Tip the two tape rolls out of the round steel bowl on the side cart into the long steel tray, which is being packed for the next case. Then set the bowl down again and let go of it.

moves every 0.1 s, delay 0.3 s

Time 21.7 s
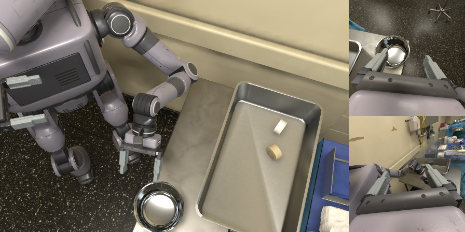C565 R418676347596512526525506403094e329726305 L470745317488568428404512527094e504749408

hold
hold
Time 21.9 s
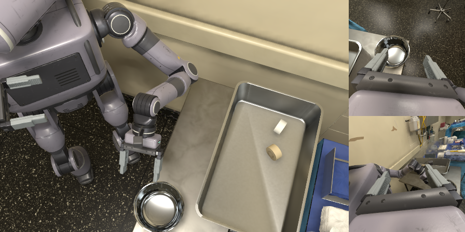C565 R418676347596512526525506403094e329726305 L470745317488568428404512527094e504749408

hold
hold
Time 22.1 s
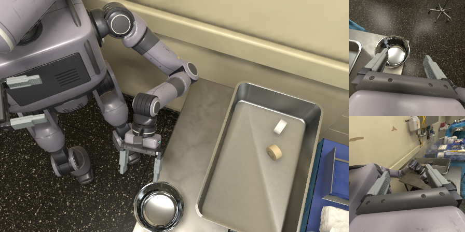C565 R418676347596512526525506403094e329726305 L470745317488568428404512527094e504749408

done
